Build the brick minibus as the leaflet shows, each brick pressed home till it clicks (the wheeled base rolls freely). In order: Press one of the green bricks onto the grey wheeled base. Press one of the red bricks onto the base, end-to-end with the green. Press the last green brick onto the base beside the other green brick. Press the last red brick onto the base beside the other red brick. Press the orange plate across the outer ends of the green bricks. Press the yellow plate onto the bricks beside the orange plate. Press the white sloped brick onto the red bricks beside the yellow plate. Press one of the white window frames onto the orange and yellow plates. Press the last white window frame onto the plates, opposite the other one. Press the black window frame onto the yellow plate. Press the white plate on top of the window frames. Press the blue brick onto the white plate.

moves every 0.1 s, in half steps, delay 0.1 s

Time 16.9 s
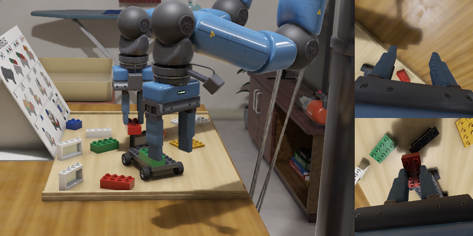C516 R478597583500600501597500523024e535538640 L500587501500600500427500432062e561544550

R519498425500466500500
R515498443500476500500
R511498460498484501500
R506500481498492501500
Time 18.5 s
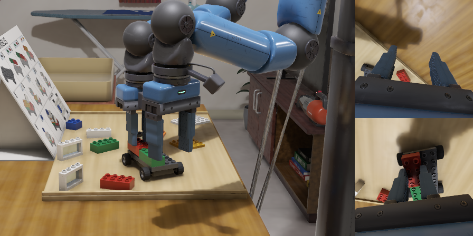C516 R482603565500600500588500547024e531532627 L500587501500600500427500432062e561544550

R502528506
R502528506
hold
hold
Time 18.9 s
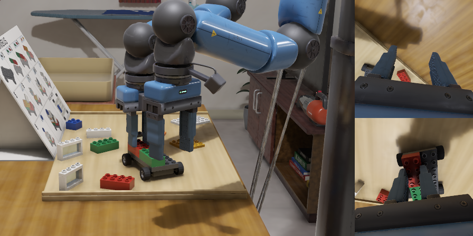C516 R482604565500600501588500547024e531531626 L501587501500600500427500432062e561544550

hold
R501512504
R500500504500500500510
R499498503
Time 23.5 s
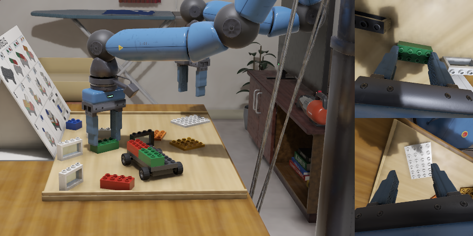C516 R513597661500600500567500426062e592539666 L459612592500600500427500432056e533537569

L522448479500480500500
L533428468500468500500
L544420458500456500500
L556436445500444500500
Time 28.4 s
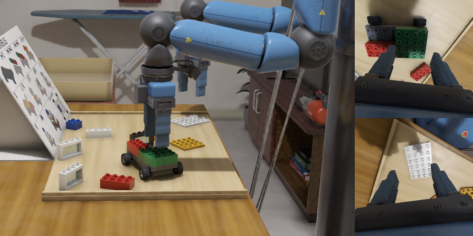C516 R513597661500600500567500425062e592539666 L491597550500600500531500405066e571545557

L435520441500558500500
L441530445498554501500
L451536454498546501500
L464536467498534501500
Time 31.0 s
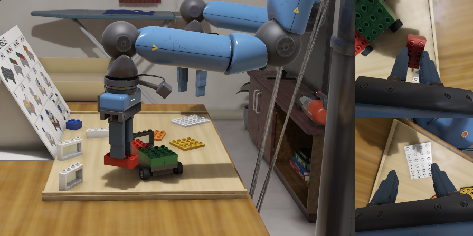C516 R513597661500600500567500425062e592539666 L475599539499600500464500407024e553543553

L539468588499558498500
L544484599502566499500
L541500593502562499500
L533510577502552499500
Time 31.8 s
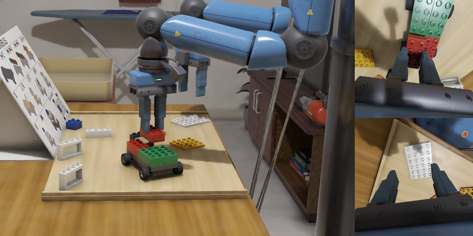C516 R513597661500600500567500426062e592539666 L489596570500600499412500452024e567545557

hold
hold
L498516501
L498530501
L497524499
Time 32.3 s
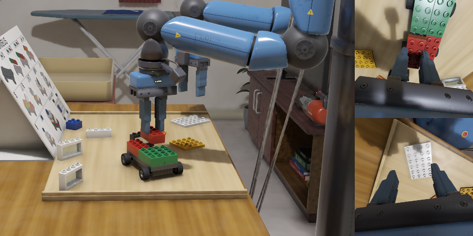C516 R513597661500600500567500425062e592539666 L489598570500600500412500453024e568545557

L499514496
L499512496
L500514500
L500510500
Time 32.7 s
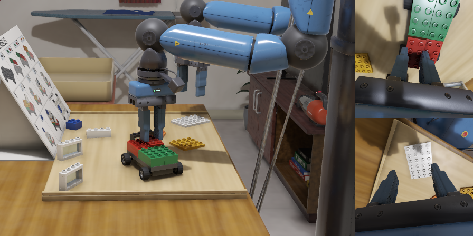C516 R513597661500600500567500425062e592539666 L489602569500600500412500453024e568545557

hold
hold
hold
L502504499
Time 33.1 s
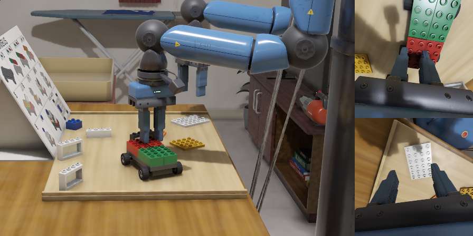C516 R513597661500600500567500425062e592539666 L488603569500600500412500453024e567545557

L502500499500500500510
L502498499500500500505
hold
hold
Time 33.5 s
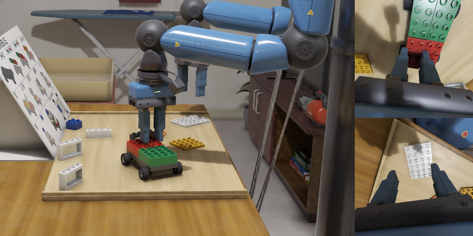C516 R512597661500600500567500426062e592539666 L489603569500600500412500453024e568545557

hold
L498494501
L498488501500500500484
hold
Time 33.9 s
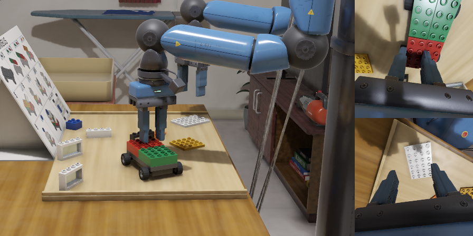C516 R513597661500600500567500425062e592539666 L489602569500600500412500453029e568545557

hold
hold
hold
L500504500
L500512500
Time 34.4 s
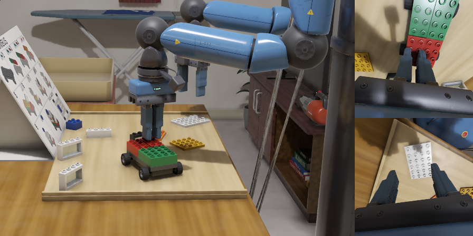C516 R513597661500600500567500426062e592539666 L489601569500600500412500453013e568545557

L502516499
L504522499499500498500
L504528499500500496500
L506528498
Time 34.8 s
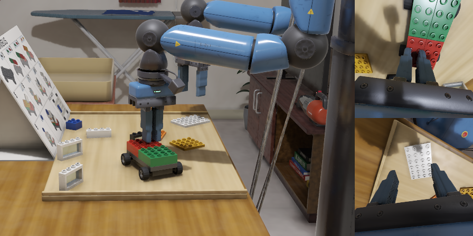C516 R513597661500600500567500425062e592539666 L488603570500600500412500453013e567545557

hold
hold
L506528498
hold
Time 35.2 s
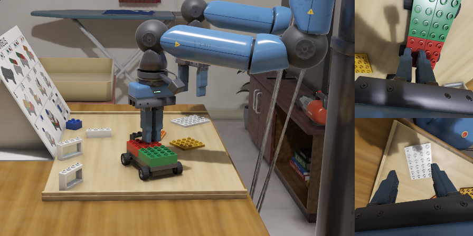C516 R513597661500600500567500425062e592539666 L488603570500600500412500453013e567545557

hold
hold
L505518496
L503508497499500498500
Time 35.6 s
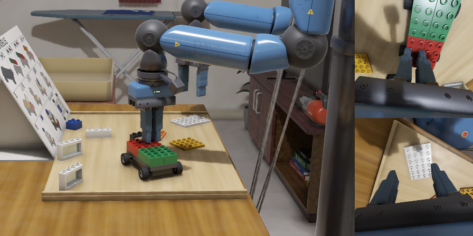C516 R513597661500600500567500425062e592539666 L488603570500600500412500453013e567545557

L502500499500500500500
L501494502500500500540
L500486517500492500540
L503482535500482500540
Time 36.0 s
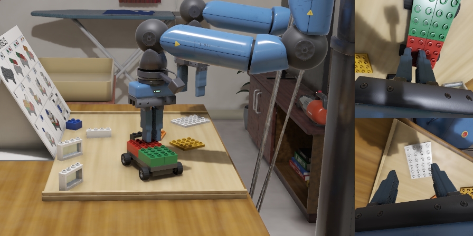C516 R512597661500600500567500426062e592540666 L488602570500600500412500452013e568545557

L503484554500472500540
L501488572500464500540
L501496594502454499538
L502502608502446499500
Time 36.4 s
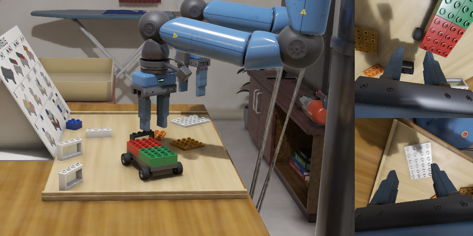C516 R513597661500600500567500425062e592539666 L489599584500600499426499433046e565545558

L502508614500442500500
L504512614500442500500
L503518599502450499500
L502524580502458499500
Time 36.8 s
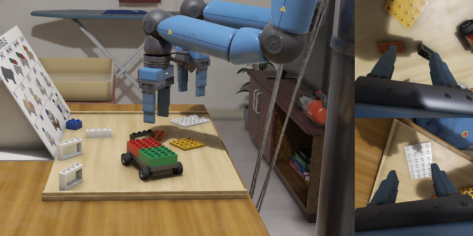C516 R513597661500600500567500425062e592539666 L490601609500600499461499408063e558544564

L502528561502468499500
L501530542503478501500
L501530521503488501500
L500526506
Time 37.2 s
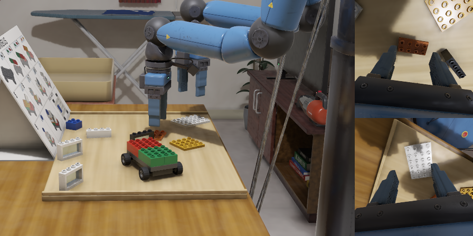C516 R512597661500600500567500426062e592539666 L490607621500600500482500402063e553542570

L500516500
hold
hold
hold
L500512500
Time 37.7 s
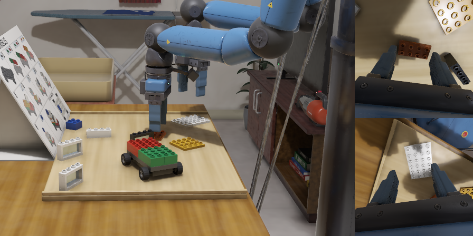C516 R513597661500600500567500426062e592539666 L490610621500600500482500402063e552542571

L499522498
L499522498
L500516500500500500483
hold
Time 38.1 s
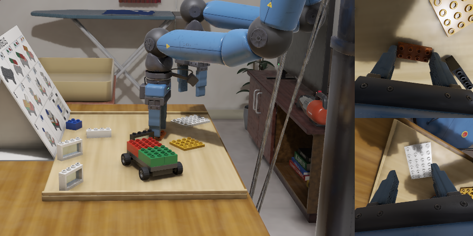C516 R513597661500600500567500425062e592539666 L490614621500600500482500402063e552542571

L500502500
hold
hold
hold
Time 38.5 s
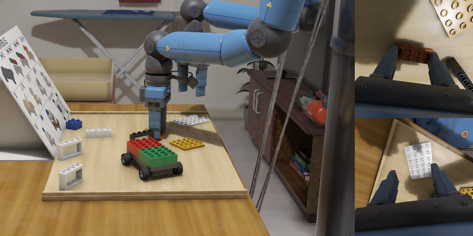C516 R513597661500600500567500426062e592539666 L490615621500600500482500402057e552542571

hold
hold
L500482500
L501462497500502500500
L501450485500506500500
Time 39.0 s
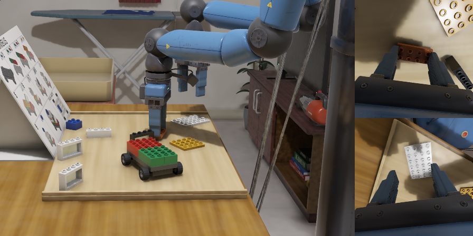C516 R512597661500600500567500425062e592539666 L490612621500600500482500402056e552542571

L503448469500512500500
L504452449499518498500
L504458432497524499500
L504470415498530501500
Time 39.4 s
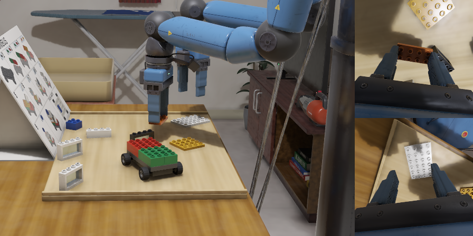C516 R513597661500600500567500426062e592539666 L491601612500600500471501404056e556543567

L506480402500536500500
L508486395500538500500
L507490393498538501500
L507496393498540501500
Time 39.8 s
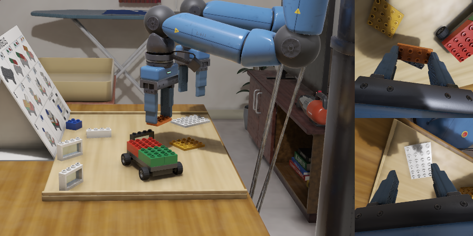C516 R513597661500600500567500426062e592539666 L492597590500600501447501416056e564545559

L508500395498540501500
L508502395498538501500
L506504395497538499500
L506508408497534499500
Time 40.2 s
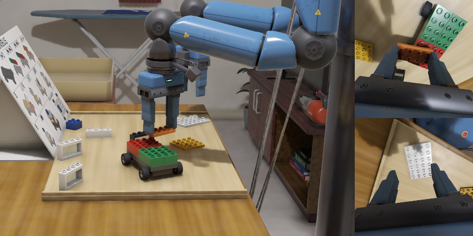C516 R513597661500600500567500425062e592539666 L494597567500600501424501435056e572545556

L504510424498528501500
L502514444498520501500
L502516461498514501500
L500510478
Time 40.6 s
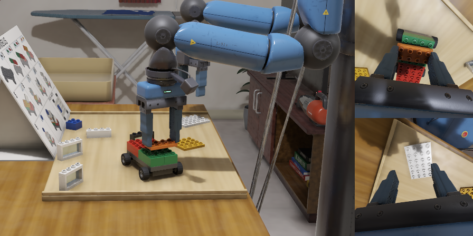C516 R513597661500600500567500425062e592539666 L494599552500600500413500451056e574545557

hold
L500500500
hold
hold
L500502500
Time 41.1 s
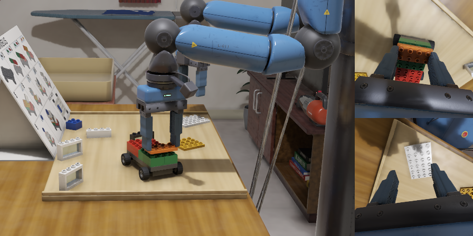C516 R513597661500600500567500425062e592539666 L494600550500600500412500452056e574545557

L500506500
L500510500
L500514500
L503516501499500498500
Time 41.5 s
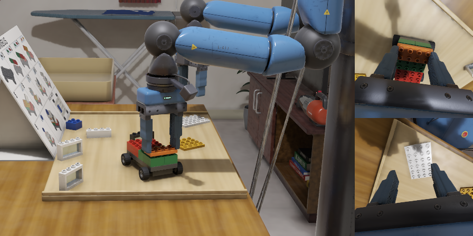C516 R513597661500600500567500426062e592539666 L494601550500600500412500452056e574545557

L504522500
L504526500501500497500
L506526498502500495500
L506528498
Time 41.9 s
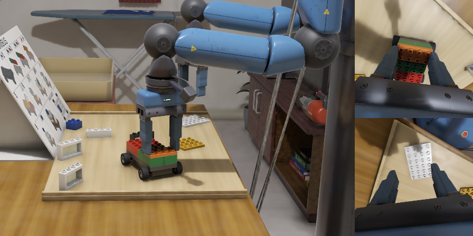C516 R513597661500600500567500425062e592539666 L494602550500600500412500452056e574545557

hold
hold
hold
hold
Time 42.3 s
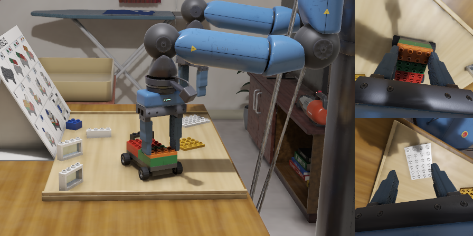C516 R513597661500600500567500425062e592539666 L494602550500600500412500452056e573545557

hold
hold
hold
hold
